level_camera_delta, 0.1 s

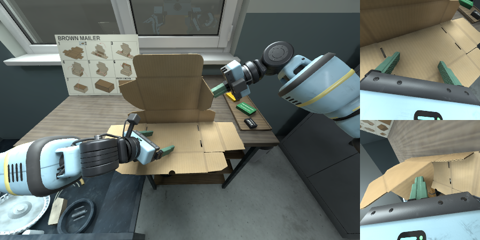R 100 240 358, -82 57 -4, 57 82 -7, 0. L -75 371 263, 49 61 63, 79 0 -62, 100. Base. Head 0 45. Camera 1148, 0 71 71, 100 0 0

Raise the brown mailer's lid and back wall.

R491522457502501487501 L497518500495500503500 B500500500
